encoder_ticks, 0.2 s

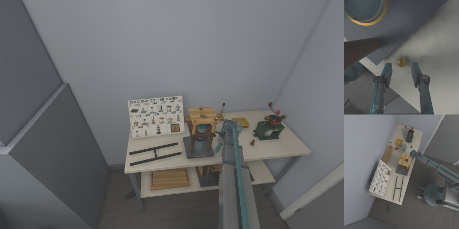R joints 23 78 113 113 6 -77 -74, 683 -244 47, 6 8 -99, 76 -64 -1, 40. Torso joints 701. Camera 39 160 921, 76 -9 -64, -11 -99 0
2310,2940,113,113,2117,1172,1204,40,701

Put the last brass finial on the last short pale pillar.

2309,2921,115,116,2117,1191,1203,40,701
